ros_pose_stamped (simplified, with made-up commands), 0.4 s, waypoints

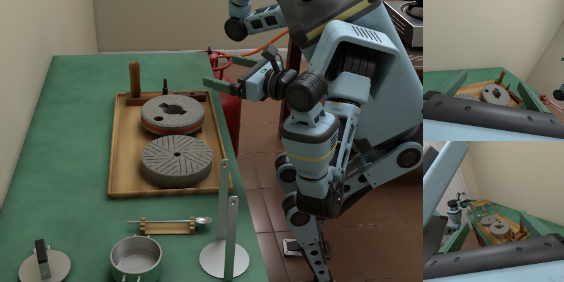R 376 -172 364, 43 90 -7, 90 -43 5, 110. L 412 361 280, 81 -58 -7, -58 -81 8, 110. Camera 473 1429 795, -3 -83 -55, -100 2 3
right_pose: {position: {x: 0.3761, y: -0.1716, z: 0.3638}, orientation: {x: -0.609, y: -0.405, z: -0.585, w: 0.350}}
right_gripper: {position: 0.1100}
left_pose: {position: {x: 0.4123, y: 0.3614, z: 0.2797}, orientation: {x: 0.705, y: -0.196, z: 0.640, w: 0.233}}
left_gripper: {position: 0.1100}

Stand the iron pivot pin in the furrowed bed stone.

left_pose: {position: {x: 0.5000, y: 0.2450, z: 0.2585}, orientation: {x: 0.759, y: -0.212, z: 0.478, w: 0.388}}
